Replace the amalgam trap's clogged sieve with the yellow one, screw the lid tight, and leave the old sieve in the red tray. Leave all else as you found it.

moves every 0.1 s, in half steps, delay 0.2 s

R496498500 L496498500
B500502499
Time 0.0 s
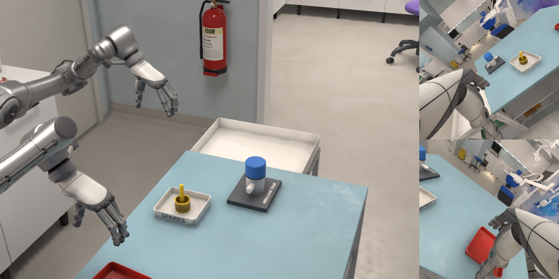C530 R440689487500600500591500458104t509490633i525612635m507613635r489613631e379635418 L458680619500600500409500542103t509510633i525388635m506387635r489387631e378677676

B500508496
B499516491
B499523487
L500500504 B499530484
B499537480
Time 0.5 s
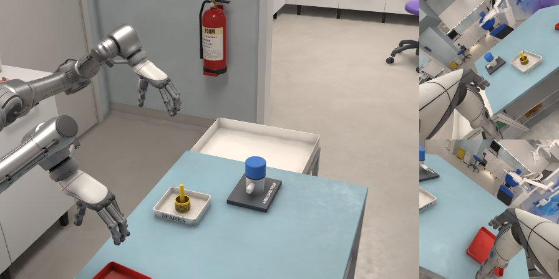C530 R440690488500600500590500456104t509490633i525612635m507613635r489613631e379635421 L461680620500600500410500544103t509510633i525388635m506387635r489387631e381678678

B499544476
B499549474
B499553471
B499557469
B500561467
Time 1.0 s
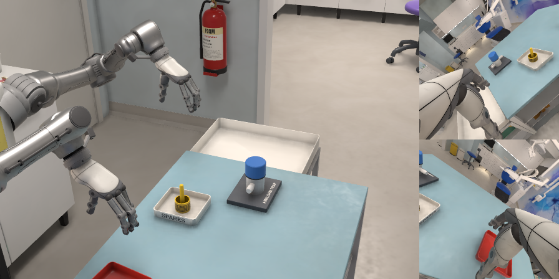C530 R445689499500600500586500448104t509490633i525612635m507613635r489613631e378635435 L477680628500600500414500551103t509510633i525388635m506387635r489387631e401678692

B500563466
B499564466
B499564466
B499563465
B499561466
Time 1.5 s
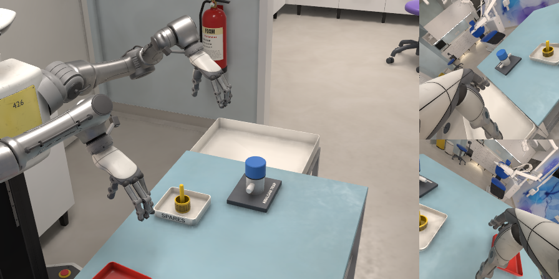C530 R455690512500600500578500438104t509490633i525612635m507613635r489613631e380635457 L503680636500600500422500562103t509510633i525388635m506387635r489387631e434677709

B499559468
B499556470
B499551473
B499545476
R496498498 B499539479
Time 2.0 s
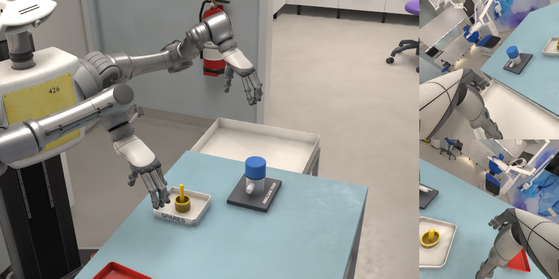C530 R464690524500600500570500429104t509490633i525612635m507613635r489613631e383635479 L528680641500600500430500571103t509510633i525388635m506387635r489387631e470677721

B499533482
B500526485
B500519490
B500511494
hold
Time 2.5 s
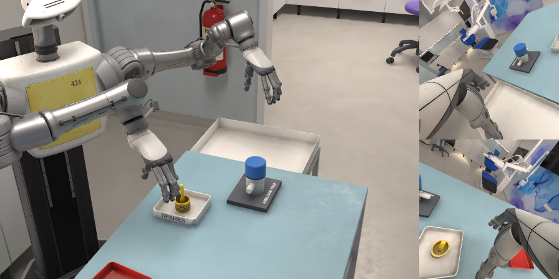C530 R471689529500600500565500424104t509490633i525612635m507613635r489613631e387635491 L542680642500600500435500576103t509510633i525388635m506387635r489387631e492677727

R494498499
hold
hold
hold
L497498492500508500500t500498501i500502501m500502500r500503500
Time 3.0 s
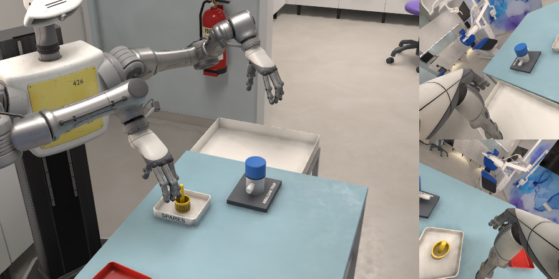C530 R471689529500600500564500423104t509490633i525612635m507613635r489613631e387635493 L543680641500600500436500577103t509510633i525388635m506387635r489387631e495677728

L492498477500520500500t501494501i500506501m500506500r500506500
L491498457500534500500t501491500i500509500m500509500r500509500
L490500441500548500500t502490500i500508499m500510500r500510500
L489500430498558500500t501491500m500505500r500505500
L488502424498564500500t501496500m500505500r500505500
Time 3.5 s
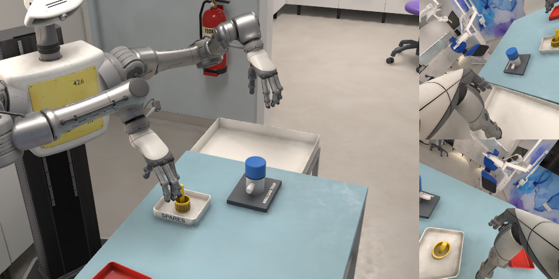C530 R471689530500600500564500423104t509490633i525612635m507613635r489613631e388635493 L542680635499600501452499588089t510502634i525397637m506395635r489395631e497675726

L486502420498568500500t500497500i500503500m500505500r500504500
R496498500 L486500420498568500500t500495500i500504500m500502500
L486500422496564500500t501483500i500511501m500504500
L488500426496562500500t500501500i500501500m500501500
L490500426496562500500
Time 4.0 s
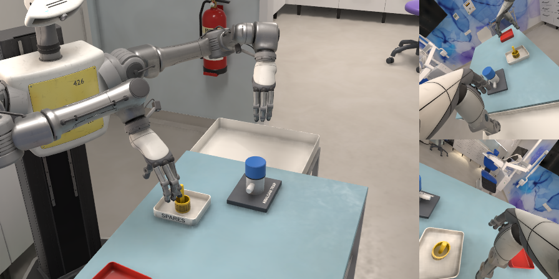C530 R471690530500600500564500423104t509490633i525612635m507613635r489613631e388635493 L540682616500600501506499600075t511494634i525402635m506402635r489402631e509661714

L488500422498564500500
L486502420498566500500e554540371
L487502418498568500500e545532360
L484500420500566500500e534530357
L484500420500566498500e523504364
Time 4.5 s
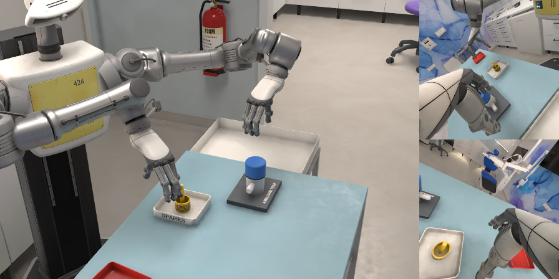C530 R471690530500600500564500423104t509490633i525612635m507613635r489613631e388635493 L538683593500600500567500574075t511495634i525404635m506404635r489402631e524664686

L486504422498566498500e515470377
L488508428498566500500e506460388
L488512442500562500500e499466397
L491518455500556498500e495466413
L495520471498542498500e494476439
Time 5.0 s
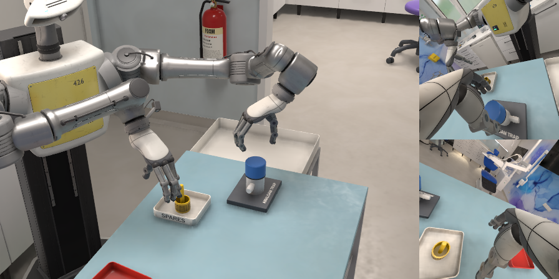C530 R471689530500600500564500423104t509490633i525612635m507613635r489613631e388635493 L535685571499600500598501519075t511495634i525404635m506403635r489402631e530661651

L495514487498526498500e495482467
L496508498500512498500e498488482
hold
hold
hold
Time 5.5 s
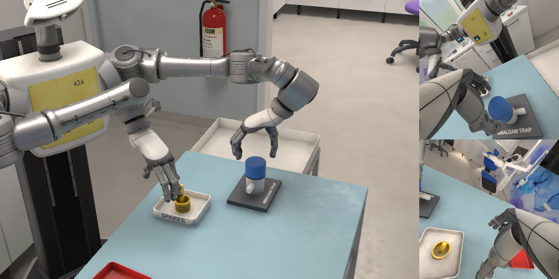C530 R471689530500600500564500423104t509490633i525612635m507613635r489613631e388635493 L534689566500600500600500491075t511495634i525404635m506403635r489402631e529655638

hold
hold
L494496503
hold
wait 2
Rt500502501i500498501m500497500r500497500 L496508500t500498500i500503500m500503500r500503500
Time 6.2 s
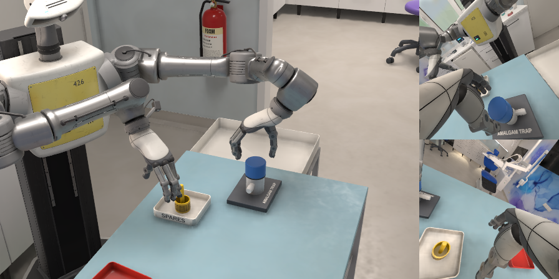C530 R471689530500600500564500423104t509490633i525612635m507613635r489613631e388635493 L534689566500600500600500491075t511495634i525404635m506403635r489402631e529655639

Rt501506501i500494501m500494500r500494500e502504500 L496520500t501495500i500505500m500505500r500505500e500502496
Rt501509500i500491500m500491500r500491500 L498534500e498498500
Rt502510500i500493499m500490500r500490500 L498542500t500494500i500504500m500502500r500505500e500502498
Rt502510500i500495498m500489500r500490500 L496538502t501479498i500512499m500506499r500507500e502506496
Rt502510500i500495499m500489500r500490500 L496526502t500499500i500503500m500503500r500502500
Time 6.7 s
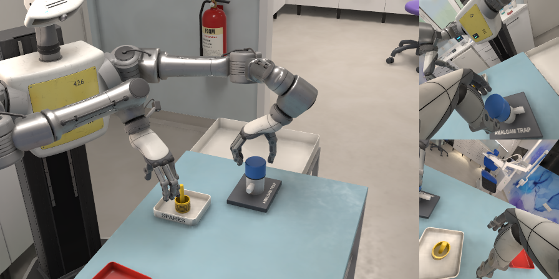C530 R471690530500600500564500423089t510498634i525603637m506605635r489605631e388635493 L534695566500600500600500491066t512491634i525408635m506408635r489407631e529655640

Rt502510500i500493500m500489500r500490500 L496512502t500503500i500503500m500505500r500503500
Rt502510500i500491500m500490500r500489500 Li500500501m500506500r500505500
Rt502510500i500490500m500490500r500489500 L496498500t500501500m500509500r500509500
Rt502510500i500489500m500490500r500489500 Lt500494500i500503500m500501500r500506500
Rt501509500i500489500m500489500r500489500 L498502500t502475497i499514498m500504499
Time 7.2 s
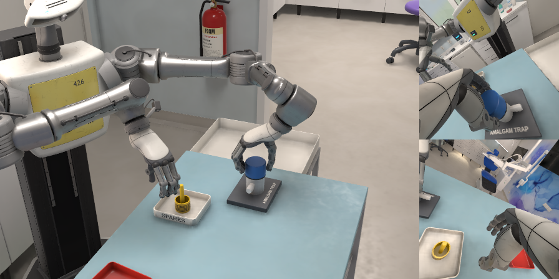C530 R471690530500600500564500423062t512512634i525593635m506589635r489590631e388635493 L534700566500600500600500491057t512488634i525414635m506415635r489413631e530656640

Rt501509500i500489500m500489500r500489500 L498506500500494500500t504458489i499523495m500509497
Rt501509500i500489500m500495500r500495500 L496506500500462500500t505453485i498526493m500513496
Rt500502500i500495500m500496500r500496500 L496504502500426500500t504455485i498526493
Rt500502500i500495500 L496504504500402500500t505453484i496529492m499516496r500503500e504488591
Rt500502499 L496504504500392500500t505453484
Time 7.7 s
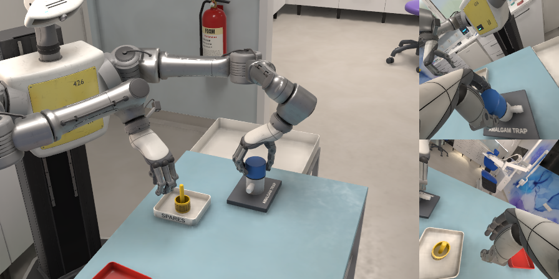C530 R471690530500600500564500423029t515528634i525574635m506573635r489573631e388635493 L534701566500600500599500510050t513483634i526417635m507417634r489419631e530656643

Rt501518495i499490497m500495498 L496504504498388502500t505453484
Rt500501500i500499500m500499500 L496504504498390502500t505452484r500501500
Rt500503500i500497500m500498500 L496504504498396500500t505452484
Rt498491503i501504502m500502501 L494502501498400500500t505452483
Rt499496501 L494502501498404502500t505453483
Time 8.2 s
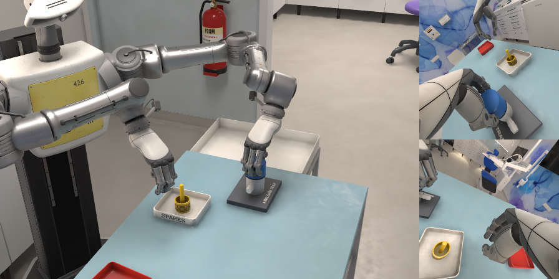C530 R471689530500600500564500423017t516535632i524568635m506569635r489571631e388635493 L534701566501600501545499589050t513483634i525417635m506417635r489422631e529650670

Ri500503500 L492502501498406502500t505452483
L490500501498402500500t505453483
L490500499500396500500t504453483
L492498499500392500500t504453484m501516496
L492496497500390498500t504454484
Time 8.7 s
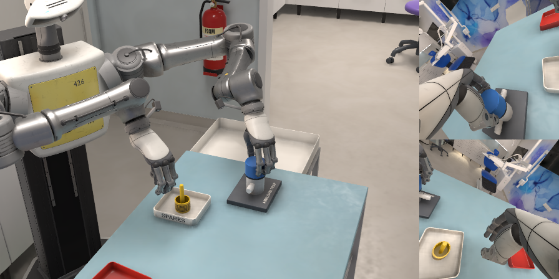C530 R471690530500600500564500423024t515530634i525570635m506571635r489571631e388635493 L535701566500600501464499593050t513483634i525416635m505417635r489422631e526647679

L492496497500390498500t504454484
L492496497500390500500t504454484e510518386
L492498495502390500500t504454484e504480384
L492498495502390500500t504454484e494436387
L494496495502390498500t504454484e485416396
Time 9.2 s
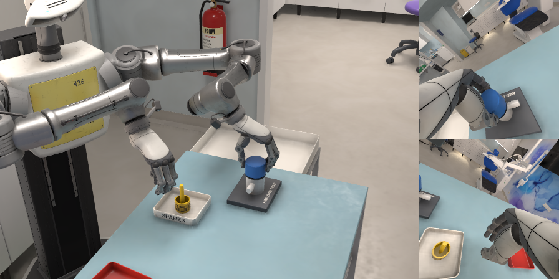C530 R471689530500600500564500423024t515530634i525571635m506571635r489571631e388635493 L534700567499600499401499517050t513483634i525416635m506417635r489422631e530654659

L494496495502390500500t504454484e475416397
L496496496502406500500t501473494i499517497m500509498e474430421
L496496498502442500500t500498500i500502500m500501500e481456452
L496496498500470500500t500501500i499500500m500499500r500499500
L496496498500480500500i499500500e491486475
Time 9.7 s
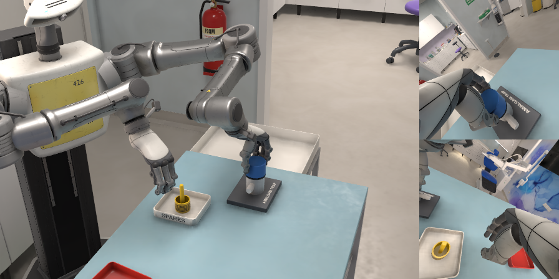C530 R471690530500600500564500423024t515530634i525571635m506571635r489571631e388635493 L534700566500600500432499427050t513483634i525416635m506416635r489422631e526634634

L496496498500480500500t500501500i499500500r500498500e490484477
L494498497500480500500m500500499r500498500e488478479
L487506495502484502500t499504500i500497500m500497500r500495500e468438458
L492500497502482500500t499507500i500493500m500493500r500489500e436384439
L502488502498478498500t499505500i500493500m500493500r500490500e435396447
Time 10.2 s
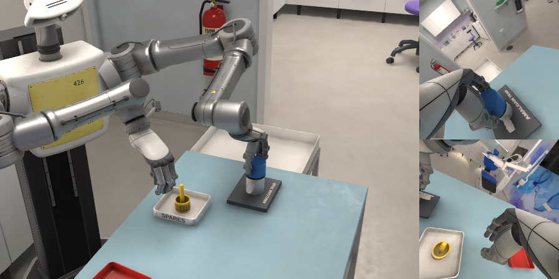C530 R471690530500600500564500423024t515530634i525571635m506571635r489571631e388635493 L534701566499600500452500412057t513485634i525412636m506412635r489420631e523628629

L504486504498478498500t500502500m500496500r500493500e458444463
L500494504500482500500t500499500i499500500m500501500e471474467
L500498502500486500500i500503500m500503500e475480469
Lt500499500i500504500m500503500
L498496502500504498500i500504500m500502500
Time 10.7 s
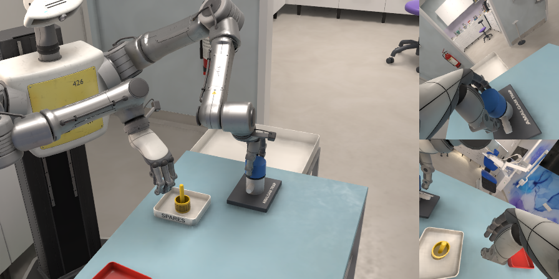C530 R471689530500600500564500423024t515530634i525571635m506571635r489571631e388635493 L534700566499600500468500405068t512490634i525405636m506406635r489409631e511607618

L498498502500538500500
L498498502500574500500
L498498502500596500500
L496496502498606500500e530506578
L496498502498610500500e544528599
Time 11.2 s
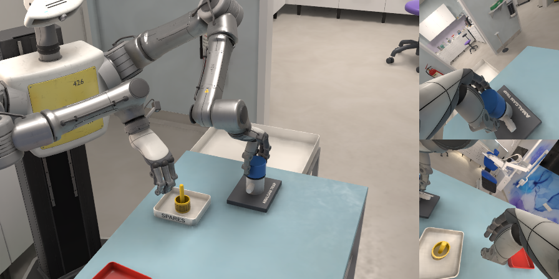C530 R471690530500600500564500423024t515530634i525571635m506571635r489571631e388635493 L534700566499600500437500423064t512490634i525409636m506409635r489409631e510604621

L498500502498610500500e545540609
L500498502498610500500
L498496502496610500500
L496498502496610500500e518548617
L496498502498608500500
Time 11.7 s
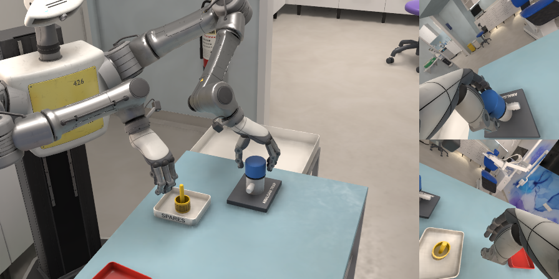C530 R471690530500600500564500423024t515530634i525571635m506571635r489571631e388635493 L534700566499600501401499515064t512490634i525409636m506409635r489409631e519609647

L498496502498606502500
L500496502498602502500
L500496502496586502500
L500496500496570502500e492478497
L502496500498562500500e496478481
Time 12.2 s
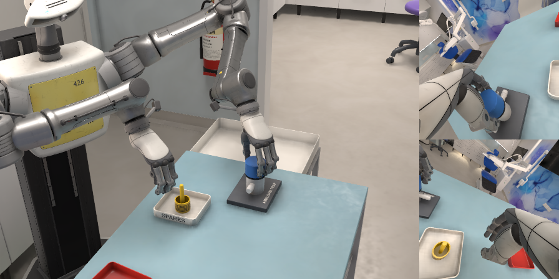C530 R471689530500600500564500423024t515530634i525571635m506571635r489571631e388635493 L533700566500600502459498591064t512490634i525409636m506409635r489409631e520617671

L500496498498560498500e506506485
L498498498500562498500e517538488
L498498502500564500500e526556487
L496496502500568502500e529564477
L496498502502584500500
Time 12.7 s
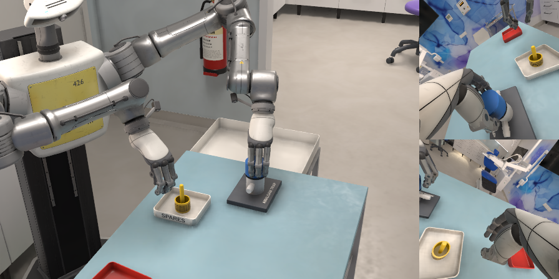C530 R471690530500600500564500423024t515530634i525571635m506571635r489571631e388635493 L534700566501600500518500598064t512490634i525409636m506409635r489409631e521618671

L494498499502602500500
L494496497502608502500
L496498500502610500500e514538391
L498500502502604500500
L498500502502592500500t500499500i500501500m500501500r500501500e499522401
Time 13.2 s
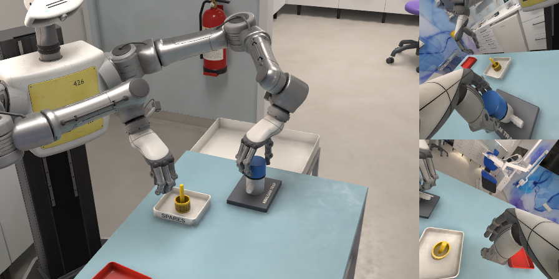C530 R471690530500600500564500423024t515530634i525571635m506571635r489571631e388635493 L534700566500600499582500558064t512490634i525409636m506409635r489409631e527632658

L498500504502562498500t501495500i500504500m500505500r500505500
L498496502504532498500t501492500i500508500m500508500r500508500
L498498504504512498500t502490500i500510500m500510500r500510500
Lt500501500i500510500r500506500
Lt501485498i499507499m500503499
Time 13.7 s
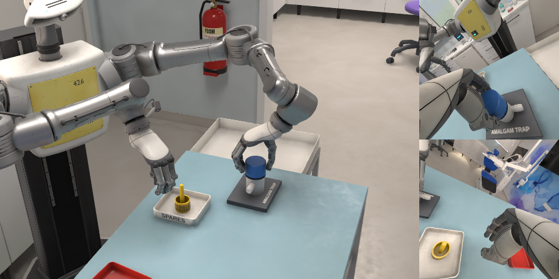C530 R471690530500600500564500423024t515530634i525571635m506571635r489571631e388635493 L534700566499600499600501491054t513486634i525415636m506415635r489415631e528636639

Lt503465492i499516496m500507497
Lt505450483i498524493m500511496
Lt505452485
R494496501 Lt505452483i498529492m500516496r500502500
Lt505453484r500503500
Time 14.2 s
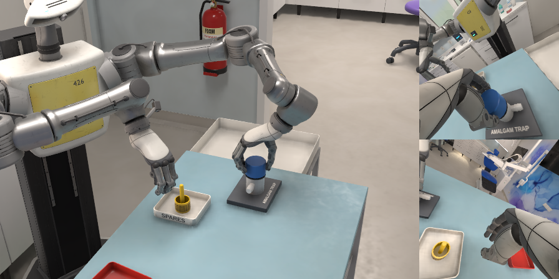C530 R471690530500600500564500423024t515530634i525571635m506571635r489571631e388635493 L534700566499600500600501491050t513483634i525416635m506416635r489419631e527636639

Lt505452483
R496498502 Lt505452483
Lt505452483i496528493m500515496
Lt505452483
L496498504500482500500t505452483
L496498504500446500500t505452483
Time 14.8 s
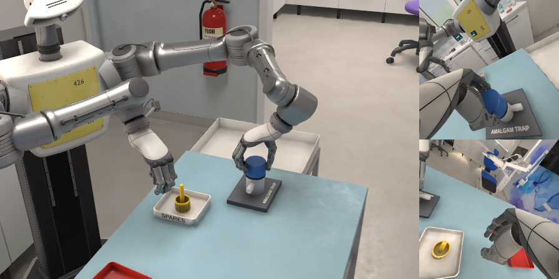C530 R471689530500600500564500423024t515530634i525571635m506571635r489571631e388635493 L534700566500600500600500491050t513483634i526416635m506417635r489422631e527636639

L496498504500416500500t505452483e503486569
L496498504500398500500t505452483
L496498504500390500500t505452483e492472594
L496498504500390500500t505452483
L496498504500396500500t505452483e480462574
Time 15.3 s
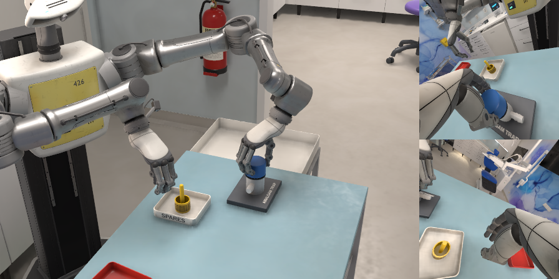C530 R471689530500600500564500423024t515530634i525571635m506571635r489571631e388635493 L534700566500600500589500545050t513483634i525416635m506417635r489422631e528633653

L494498503498410500500t505452483e478458552
L494498503498422500500t505452483
L494498501500428500500t505452483
L494498501500430500500t505453483i498529492e490480515
L492498501498430500500t505453483e493488505
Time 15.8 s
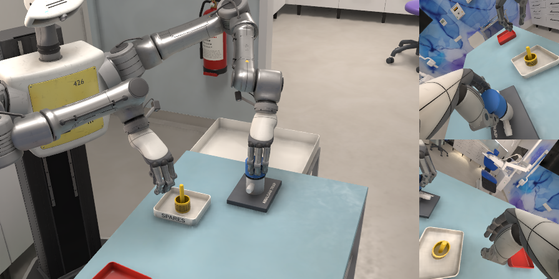C530 R471689530500600500564500423024t515530634i525571635m506571635r489571631e387635493 L535700566500600501513499599050t513483634i525416635m506416635r489422631e522622672

L490500501500428500500t505453483
L490498499500416500500t505453483
L490498499500404500500t505453483
L490498497500396498500t505453483e513496433
L492498497500392498500t505453483e508484404
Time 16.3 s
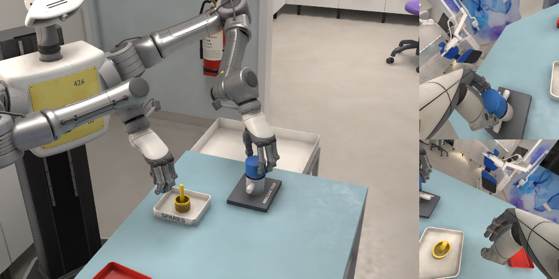C530 R471689530500600500564500423024t515530634i525571635m506571635r489571631e387635493 L535700567499600500443499582050t513482634i526416635m506416635r489422631e521621674

L492498495500390500500t505453483e504480390
L494498495502390500500t505453483e497480381
L496498496502390500500t505453483i496530492
L496498496502390500500t505453483e486490388
L496498496502390500500t505453483
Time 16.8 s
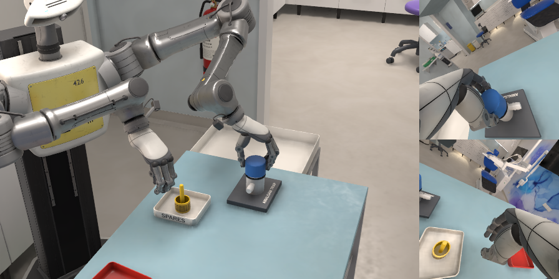C530 R471689530500600500564500423024t515530634i525571635m506571635r489571631e387635493 L534699567499600499400499494050t513483634i526416635m506416635r489422631e523617652

L496498496502392498500t503463490i498523495m500512497e480500403
L498498496502402500500t501487498i499508499m500504499e475492417
L496500498502414500500t500501500i501500500m501500500e457464417
L498500498502438500500i500499500m501500500r500499500e446448426
L498498498500466500500m500499500r500498500e455460447
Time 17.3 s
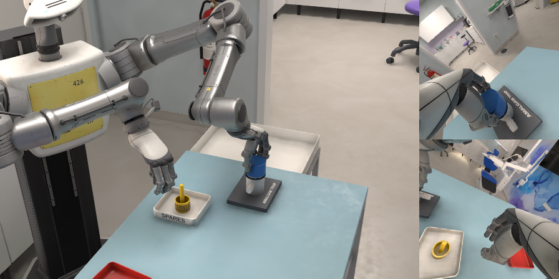C530 R471689530500600500564500423024t515530634i525571635m506571635r489571631e388635493 L534700566499600500449500414052t513484634i525415635m506415635r489422631e518615627

L498496500498486498500t500500499i499500500
Lt500502500i499498500m499499500r500496500e490494485
L498496502500524500500t499507500i499495500m500495500r500492500
L498498500500562500500t499508500i499492500m500492500r500489500
L498498502500588500500t499503500i500496500m500495500e519498550
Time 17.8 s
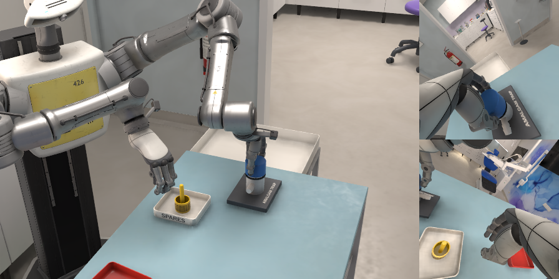C530 R471689530500600500564500423024t515530634i525571635m506571635r489571631e388635493 L534700566500600500470500405056t513486633i526412635m506413635r489420631e509606617

L498496502500602500500t500499500i500499500m500499500
L498498502498608500500i500502500m500502500e539518591
L498498502498610500500t500498500i500503500
L498498502498610500500m500502500
L498498502498610500500
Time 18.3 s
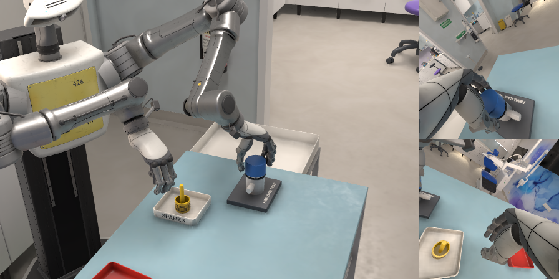C530 R471689530500600500564500423024t515530634i525571635m506571635r489571631e388635493 L534699566499600501410500456067t512490634i525407635m506407635r489409631e514605633

L498498502496610500500
L496498502496608502500e516552612
L498498502498608502500
L500498504498606502500
L500496502496594502500
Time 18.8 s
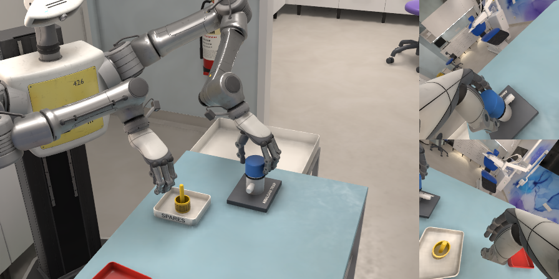C530 R471689530500600500564500423024t515530634i525571635m506571635r489571631e387635493 L533700566500600501423499564064t512489634i525409635m506409635r489409631e521614663

L500494500496576500500
L500494500498564500500
L500496500498562500500e504500484
L500498500498564500500e517534488
L498498500500566500500e526556487
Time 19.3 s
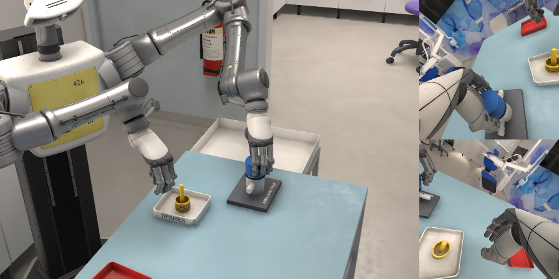C530 R471689530500600500564500423024t515530634i525571635m506571635r489571631e387635493 L534699566500600501490499600064t512489634i525409635m506409635r489409631e519615672

L496498502500568500500e527560477
L496498502502580500500
L496498500502598500500
L494498497500608502500
L496498500502610502500e516540391
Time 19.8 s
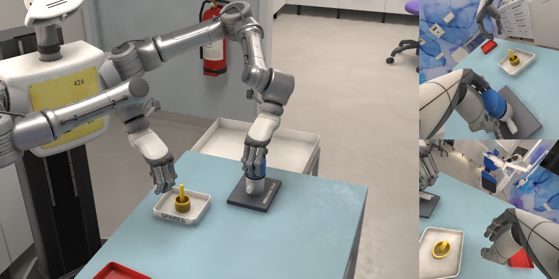C530 R471689530500600500564500423024t515530634i525571635m506571635r489571631e387635493 L534699566501600500557499582064t512489634i525409635m506409635r489409631e524626668

L498498502502602500500
L496498502502592498500t500499500i500501500m500501500r500501500e501522401
L496500502504564498500t501495500i500504500m500505500r500504500
L498498502504530498500t501492500i500508500m500508500r500508500
L500500504502480498500t502490501i500510500m500510500r500510500
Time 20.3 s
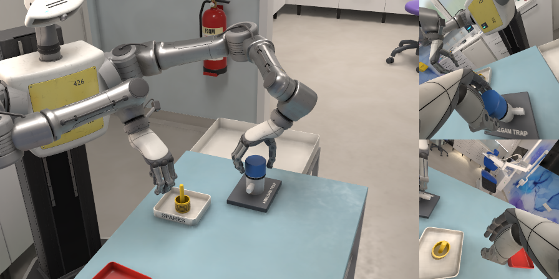C530 R471689530500600500564500423024t515530634i525571635m506571635r489571631e387635493 L534699566499600498600501503063t512489634i525410635m506410635r489409631e528635644

L498498502502434498500t500501500i500510500m500510500r500510500e501486550
L498498504502406500500t501486498i499507499m500502499r500503500
L498498504502394500500t503467493i498515497m500506498
L500498504500388500500t505450484i498523494m500510496e488470593
L498498504500390500500t505452484i498525493
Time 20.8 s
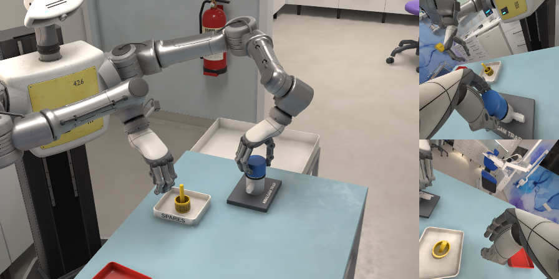C530 R471689530500600500564500423024t515530634i525571635m506571635r489571631e388635493 L534699566500600500588500547052t513486634i525417636m506417635r489421632e528633651

L494498503498402500500t505451483i497529492m500516496r500501500e479462564
L492498501498418500500t505453484i497530492r500503500
L494498501500426500500t505453483e483466526
L492498501500430500500t505453483
L490498501498432500500t505453483
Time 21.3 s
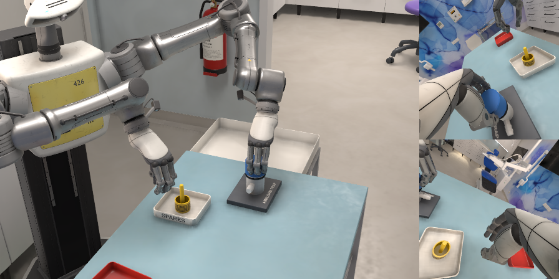C530 R471689530500600500564500423024t515530634i525571635m506571635r489571631e387635493 L535699566500600501517499598050t513482634i526416635m506417635r489422631e523624671

L490498501498432500500t505453483e505520511
L490498499500422500500t505453483e512532497
L490498499500408498500t505453483e515524475
L490498497500398498500t505453483e514506443
L492496495500392500500t505453483e513494417
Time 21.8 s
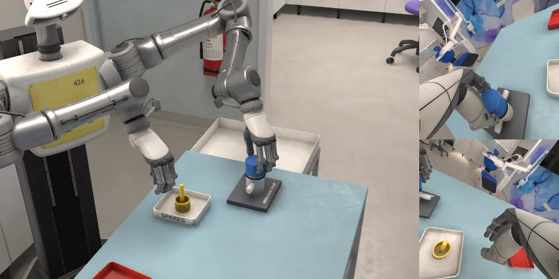C530 R471689530500600500564500423024t515530634i525571635m506571635r489571631e387635493 L535699567499600501449499586050t513482634i526415635m506416635r489423631e522624676

L492496495500390500500t505453483e511490399
L494494495500390498500t505453483e504486388
L494494495502390498500t505453483
L496492496502390498500t505453483e487478382
L496490496502390498500t505453483e482478391
